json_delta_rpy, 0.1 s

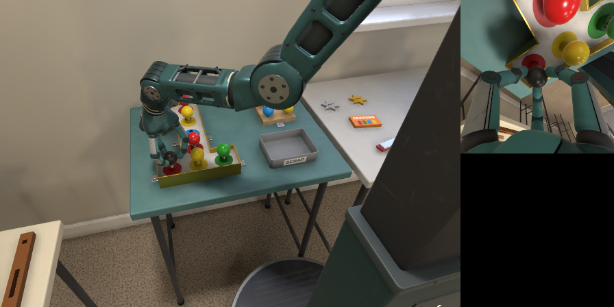R 352 341 79, -15 -9 -98, -87 -46 18, 35, tips 0 -27 152, 22 12 152, -21 12 152. Base. Camera -258 323 637, 71 -18 -68, -25 -97 -1

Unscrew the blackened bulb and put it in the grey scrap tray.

{"arm": {"position": {"x": 0.0, "y": -0.2, "z": 0.8}, "rotation": {"roll": 0.0, "pitch": 0.0, "yaw": -3.8}, "grip": 0.25, "thumb": {"thumb_x": 0.0, "thumb_y": -1.7, "thumb_z": 0.3}, "index": {"index_x": 1.0, "index_y": 0.8, "index_z": 0.2}, "middle": {"middle_x": -0.8, "middle_y": 0.9, "middle_z": 0.2}}}
